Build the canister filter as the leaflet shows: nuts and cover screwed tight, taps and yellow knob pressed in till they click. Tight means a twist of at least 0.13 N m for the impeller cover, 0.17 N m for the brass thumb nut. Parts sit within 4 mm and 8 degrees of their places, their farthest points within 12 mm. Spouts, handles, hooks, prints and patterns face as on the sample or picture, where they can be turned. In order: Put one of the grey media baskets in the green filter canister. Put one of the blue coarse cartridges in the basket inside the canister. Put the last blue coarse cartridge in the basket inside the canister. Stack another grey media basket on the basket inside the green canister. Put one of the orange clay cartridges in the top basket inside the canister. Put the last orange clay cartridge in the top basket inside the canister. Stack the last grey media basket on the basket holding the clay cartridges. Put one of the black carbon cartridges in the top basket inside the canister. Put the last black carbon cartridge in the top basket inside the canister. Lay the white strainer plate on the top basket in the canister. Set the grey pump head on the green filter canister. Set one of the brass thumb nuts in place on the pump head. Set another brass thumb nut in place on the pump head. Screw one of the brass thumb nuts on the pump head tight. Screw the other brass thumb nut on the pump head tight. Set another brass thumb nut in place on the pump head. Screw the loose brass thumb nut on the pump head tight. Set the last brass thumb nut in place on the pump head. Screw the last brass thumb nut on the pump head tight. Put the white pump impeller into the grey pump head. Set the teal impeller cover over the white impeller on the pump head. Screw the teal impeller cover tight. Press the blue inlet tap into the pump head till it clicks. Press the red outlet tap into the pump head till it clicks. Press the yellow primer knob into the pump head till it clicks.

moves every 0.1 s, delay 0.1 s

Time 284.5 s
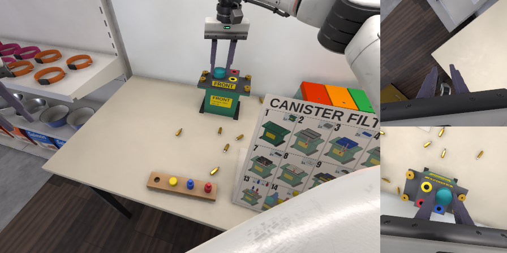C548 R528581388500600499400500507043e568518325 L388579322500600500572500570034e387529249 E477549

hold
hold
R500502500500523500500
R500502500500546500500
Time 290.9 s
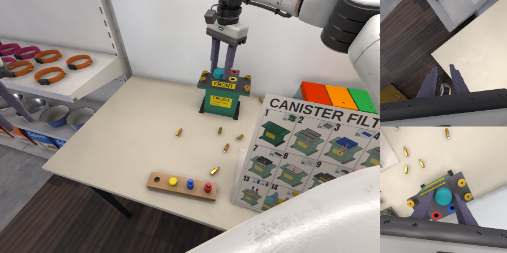C548 R528582388500600500417500556053e569518325 L388579322500600500572500570034e387529249 E477549

R499500500499449500500
R500500501500449499500
R500500500500460499500e499497499
R500500500500481500500
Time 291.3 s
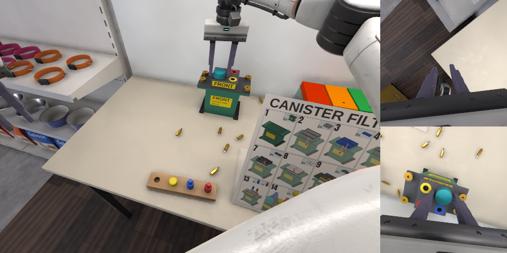C548 R528582388501600499400501499053e568519325 L388579322500600500572500570034e387529249 E477549

hold
R500500500
R500500500500500500489
hold
hold
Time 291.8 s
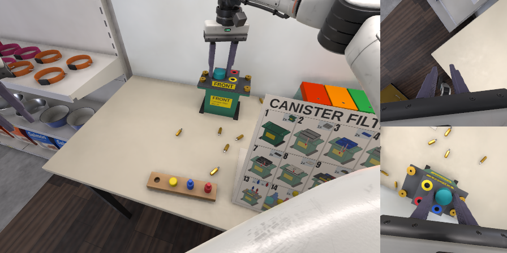C548 R528582388500600499400500494053e568519325 L388580322500600500572500570034e387529249 E477549

hold
R500500500500500500497
hold
R500500500500512500500
R500500500500533500496
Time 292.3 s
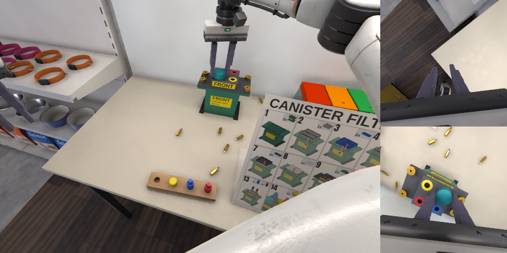C548 R527582388500600499400500497043e568519325 L388580322500600500572500570034e387529249 E477549

R500500500500547500509
R500500500500551500500
R500500500501552500500
R500500500501552501500
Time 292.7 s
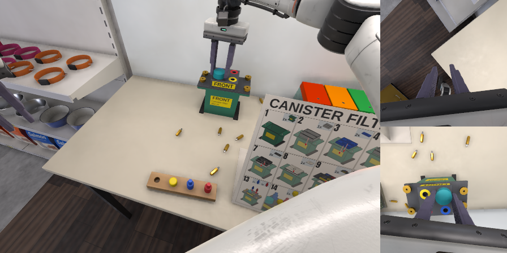C548 R528582388500600499421501562043e568518325 L388580322500600500572500570034e387529249 E477549

R499500500500551501500
R499500500500551501500
R499500500500552500500
R499500500500552500500e500495498
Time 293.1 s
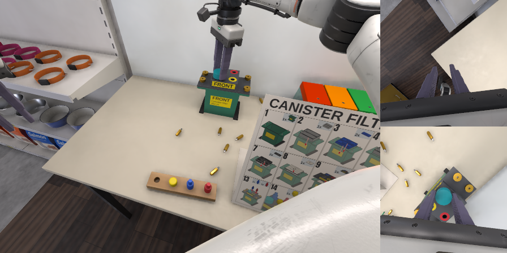C548 R528582388500600499498501600043e568518325 L388579322500600500572500570034e387529249 E477549

R499500500501552500500
R499500500501552500500
R499500500501551501500
R499500500501551501500
